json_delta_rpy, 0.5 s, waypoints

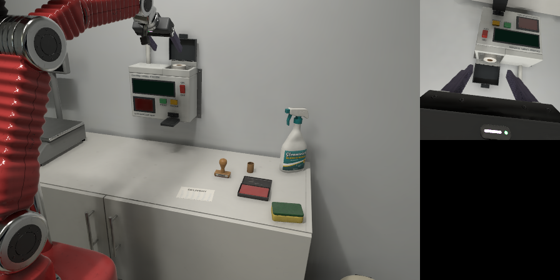R 75 763 474, -1 82 -57, -100 0 1, 92. Camera 567 -402 615, -24 89 -38, 96 27 2

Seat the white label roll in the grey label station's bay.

{"done": true}
